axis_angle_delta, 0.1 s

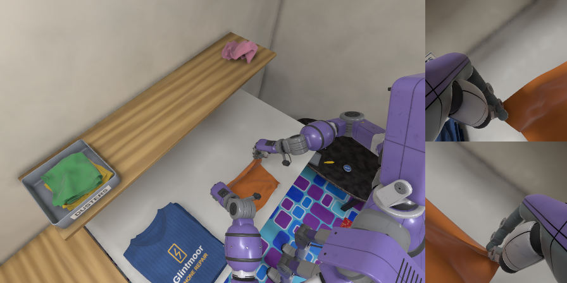R 482 -92 901, 11 8 -99, 98 14 12, 0, tips 16 48 121, 21 56 126, 2 50 124, -12 48 122. L 494 166 905, 10 -8 -99, -98 19 -12, 0, tips 11 -52 120, 20 -41 122, 2 -55 129, -12 -47 121. Base. Camera 305 451 1826, 36 -42 -83, -76 -65 0

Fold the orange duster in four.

right position: 0.0 -0.1 0.0; rotation: -0.82 -0.07 -0.57 0.1; thumb: 0.5 3.2 -2.1; index: -0.2 -2.7 -1.3; middle: 0.3 -1.0 -0.6; ring: 0.0 0.0 0.0
left position: 0.0 0.0 0.0; rotation: 0.70 -0.05 0.71 0.1; thumb: 0.9 -3.1 -2.1; index: -0.3 1.7 -1.1; middle: 0.4 2.1 -1.2; ring: 0.0 0.0 0.0
base: 0.0 0.0 0.0
